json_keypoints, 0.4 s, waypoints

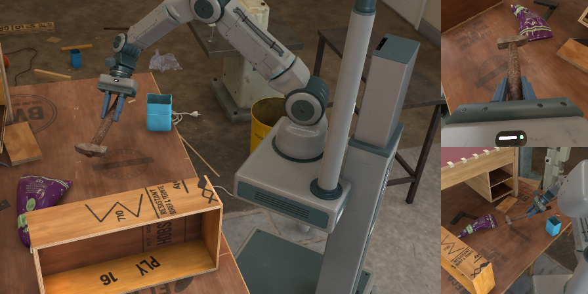R 599 197 105, -17 69 -71, 97 22 -1, 29. Camera -343 1425 1137, 34 -73 -59, -89 -46 6
{"arm": {"points": [619.0, 114.7, 189.6, 575.4, 191.9, 105.1, 622.9, 202.8, 104.6]}}

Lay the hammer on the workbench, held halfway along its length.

{"arm": {"points": [679.5, 101.1, 128.4, 650.8, 184.0, 45.9, 670.4, 188.2, 45.8]}}
